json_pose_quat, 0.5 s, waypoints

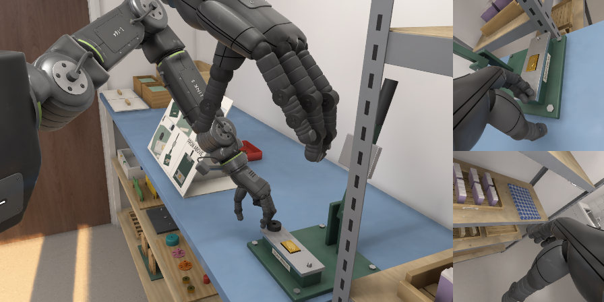R 468 73 433, 0 0 -100, 100 0 0, 81, tips 13 -10 103, 18 89 104, 3 90 105, -11 90 102, -24 88 86. L 284 512 69, 0 0 -100, -100 -2 0, 41, tips 13 -11 105, 20 -68 106, 6 -61 103, -8 -34 55, -18 -33 50. Base. Camera 582 -207 532, -42 83 -36, 89 46 1
{"right": {"position": [0.468, 0.073, 0.433], "rotation": [0.001, -0.708, -0.707, 0.000], "gripper": 0.081, "thumb": [0.013, -0.010, 0.103], "index": [0.018, 0.089, 0.104], "middle": [0.003, 0.090, 0.105], "ring": [-0.011, 0.090, 0.102], "little": [-0.024, 0.088, 0.086]}, "left": {"position": [0.284, 0.512, 0.069], "rotation": [0.001, 0.713, -0.701, 0.000], "gripper": 0.041, "thumb": [0.013, -0.011, 0.105], "index": [0.020, -0.068, 0.106], "middle": [0.006, -0.061, 0.103], "ring": [-0.008, -0.034, 0.055], "little": [-0.018, -0.033, 0.050]}, "base": [0.000, 0.000, 0.000]}

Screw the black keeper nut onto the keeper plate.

{"right": {"position": [0.469, 0.074, 0.432], "rotation": [0.001, -0.708, -0.707, 0.001]}, "left": {"position": [0.306, 0.542, 0.067], "rotation": [0.003, 0.714, -0.700, -0.001], "gripper": 0.044, "thumb": [0.013, -0.010, 0.105], "index": [0.020, -0.069, 0.105], "middle": [0.005, -0.067, 0.105]}}
